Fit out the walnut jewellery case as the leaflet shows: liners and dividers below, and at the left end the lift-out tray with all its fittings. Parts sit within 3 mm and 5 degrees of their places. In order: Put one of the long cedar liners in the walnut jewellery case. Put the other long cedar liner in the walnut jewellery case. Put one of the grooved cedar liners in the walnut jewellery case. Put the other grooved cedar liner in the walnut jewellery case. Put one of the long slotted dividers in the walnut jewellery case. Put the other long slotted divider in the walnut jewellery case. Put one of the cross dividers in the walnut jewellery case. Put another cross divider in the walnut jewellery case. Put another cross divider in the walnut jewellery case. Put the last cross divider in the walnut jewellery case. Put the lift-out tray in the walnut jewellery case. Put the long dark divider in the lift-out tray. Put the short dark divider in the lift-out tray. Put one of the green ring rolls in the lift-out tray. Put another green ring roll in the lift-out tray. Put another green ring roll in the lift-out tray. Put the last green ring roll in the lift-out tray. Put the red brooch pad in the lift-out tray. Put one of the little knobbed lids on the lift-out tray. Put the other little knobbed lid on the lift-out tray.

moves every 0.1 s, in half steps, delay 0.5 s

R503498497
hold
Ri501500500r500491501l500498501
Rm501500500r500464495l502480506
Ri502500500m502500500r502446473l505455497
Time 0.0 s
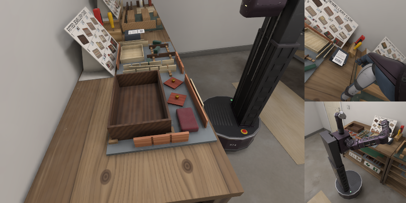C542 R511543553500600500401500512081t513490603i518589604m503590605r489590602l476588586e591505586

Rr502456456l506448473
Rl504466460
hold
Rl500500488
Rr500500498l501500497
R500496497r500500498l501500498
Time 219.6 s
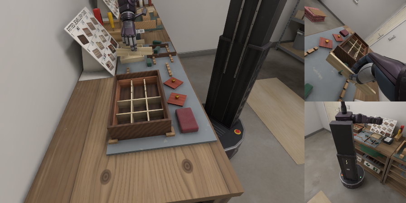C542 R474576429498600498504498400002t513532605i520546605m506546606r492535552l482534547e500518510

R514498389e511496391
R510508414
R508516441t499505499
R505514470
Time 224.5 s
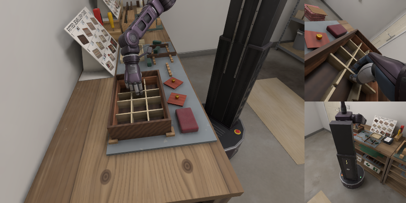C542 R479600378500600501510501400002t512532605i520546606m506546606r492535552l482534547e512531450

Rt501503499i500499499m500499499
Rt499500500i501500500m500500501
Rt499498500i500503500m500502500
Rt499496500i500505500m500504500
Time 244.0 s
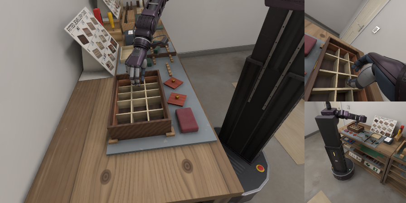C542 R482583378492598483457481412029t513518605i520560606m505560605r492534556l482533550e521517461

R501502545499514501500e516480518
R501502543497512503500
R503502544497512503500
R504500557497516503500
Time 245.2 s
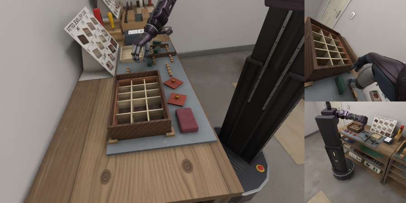C542 R482583418478595479429470436029t513518605i520560606m505560605r492534556l482533550e543508482

R498502636497540511500
R498502636497540511500
R498512624498536510500
R501536600500528508500
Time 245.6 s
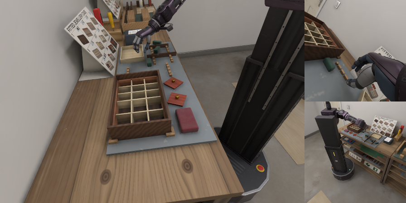C542 R481583442469593482419464454029t513518605i520560606m505560605r492534556l482533550e562514488

R500560565500520506500
R499572531
R498560504
R499534496
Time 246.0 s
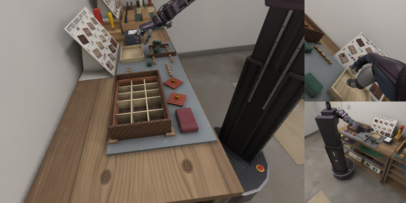C542 R481583470458590490413457478029t513518605i520560606m505560605r492534556l482533550e576521487

hold
hold
hold
hold
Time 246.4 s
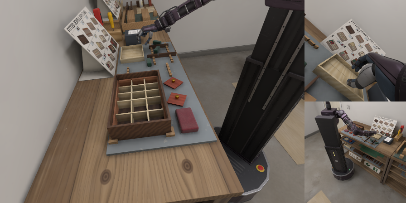C542 R480592485453588495412453491029t513518605i520560606m505560605r492534556l482533550e579533482

hold
hold
hold
hold
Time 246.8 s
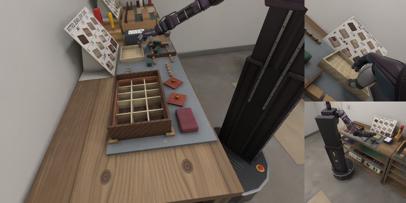C542 R480597485453588495412453491029t513518605i520560606m505560605r492534556l482533550e578536480

R497498497
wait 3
R499520499t500506500i500494500m500495500
R496540498501500501500
R496546498t499506500i500494500m500495500
R497532497t499505500i500494500m500495500
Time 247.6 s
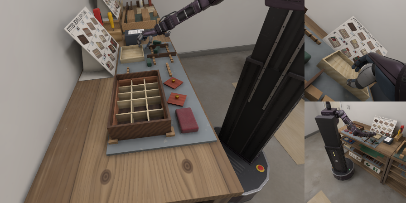C542 R480597485453588495412453491029t513518605i520560606m505560605r492534556l482533550e577536480

R500518497t500506500i500494500m500495500
R501506499500500500500t500506500i500494500m500495500
Rt500506500i500493500m500495500
Rt500506500i500493500m500495500
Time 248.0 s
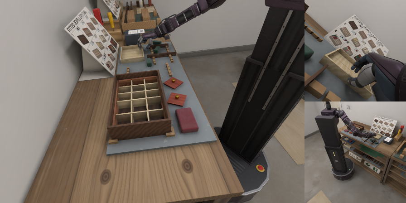C542 R480601485453588496412453491020t513523605i520555606m505556605r492534556l482533550e576539478

R500498497t500501499i500496499m500495499
Ri499498499m500494500
Rt500507498i498493498m500499499
R500496497t501514497i499494498m500499499r500500498l500500499
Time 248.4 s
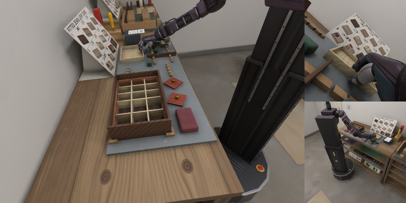C542 R479605485453588496412453491008t513529605i520548606m505550605r492534556l482533550e574543475

R501472499m500499498l500500498
R500442497t502512497r500500497
R500408497i499498499l500500498
R501394486500496500500i500501500m499495498r500500498l500500498
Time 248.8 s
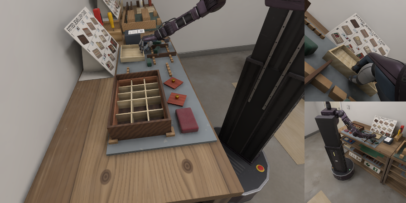C542 R479604485453588496412452491005t512528605i520545606m505545606r492534556l482533550e574543475

R500406450499482501500
R499434414500468503500t505511497r500500498l500501498
R497464385500456503500
R496486375501452504500
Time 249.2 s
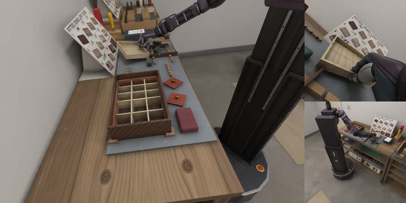C542 R480598486453588496412453491002t510530606i520541605m506547605r492534553l482533548e576539478

R496498370501450504500i500499499r499501499l500501499e463506496
R498500368500448503500e456508494
R499500367500448503500
R498500368500448503500
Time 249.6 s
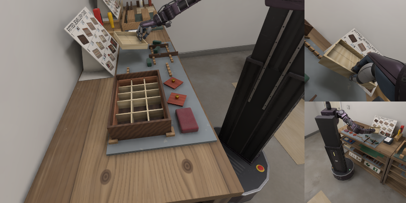C542 R480582475453588489415452479002t511530606i520543606m505546605r492534551l482533546e579524486

R496498370500450503500
R495498368500450503500
R496498370499450501500
R498498368499448501500
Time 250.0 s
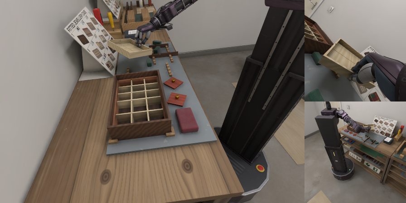C542 R479581450458587475427451452002t511530606i520543606m505546605r491535550l482534545e572524486

R496498370500450503500
R496498370500450503500e413518444
R496498370499450501500e419532431
R495498368499450501500
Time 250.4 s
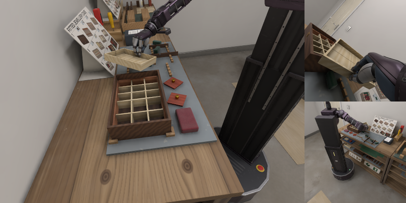C542 R479581424467586462448450431002t511530606i520543606m505546605r491535550l482534545e559524483

R495498371497450503500
R496498378497454503500
R498498395499462501500
R499496419499470501500
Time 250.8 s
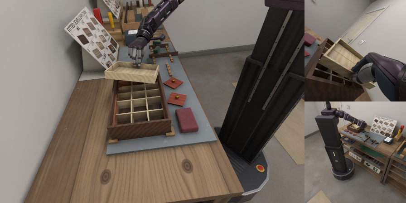C542 R479581399480586453475449418002t511530606i520543606m505546605r491535550l482534545e542526475

R500496453500482500500
hold
R503498497
hold
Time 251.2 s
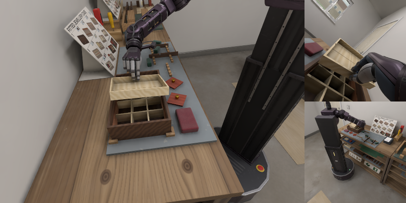C542 R479581375495585448503448415002t511530606i520543606m505546605r491535550l482534545e528534458

hold
hold
hold
hold
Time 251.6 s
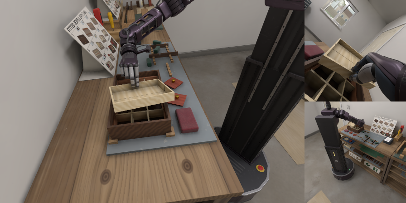C542 R479581367501585448512448415002t511530606i520543606m505546605r491535550l482534545e523537448

hold
R503500500
hold
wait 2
R504498496508508500500
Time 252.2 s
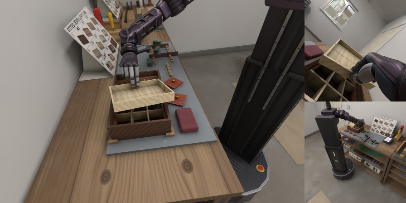C542 R479581367501585447512448416002t511530606i521543606m505546605r491535550l482534545e523537448

R506498495520518501500
R506496495528524501500
R506496495531526501500
R506496495527524500500
R505496493521520499500
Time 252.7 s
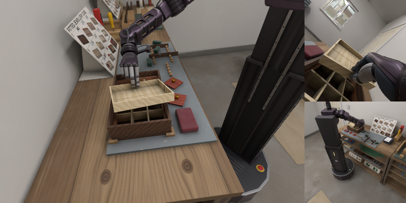C542 R479581367500585447512448416002t511530606i521543606m505546605r491535550l482534545e523537448

R504498496511512500500
R503498497
hold
hold
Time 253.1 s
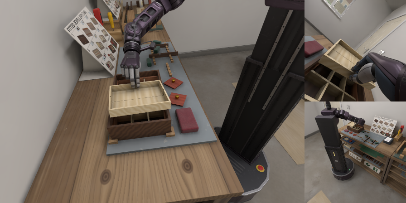C542 R479581367494592462500462407002t512530606i521543606m505546605r491535550l482534545e521530452

hold
hold
hold
R501500499499496499500
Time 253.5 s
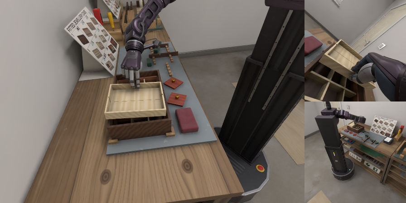C542 R480581366490596472491471405002t512530606i521543606m505546605r491535550l482534545e518524453

R501502499497492497500
R503508500497494500500
R503514500
R503520500
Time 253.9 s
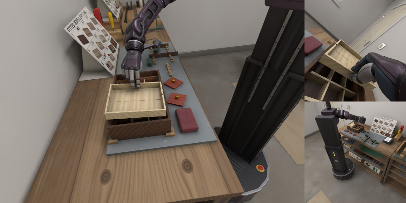C542 R480581366490596472491471405002t512530606i521543606m505546605r491535550l482534545e518524453

R503520500499500501500
R504514499
R507508499500500500500
R510504499
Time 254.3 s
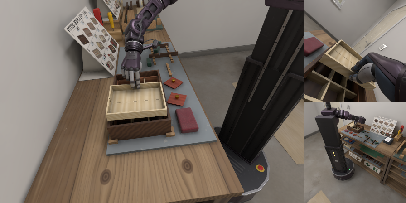C542 R479582366492595471494470405002t512530606i521544606m505546605r491535550l482534545e519526452

R510502499500500497500
R507504499502500493500
R504506499503500492500
R502508496503500492500
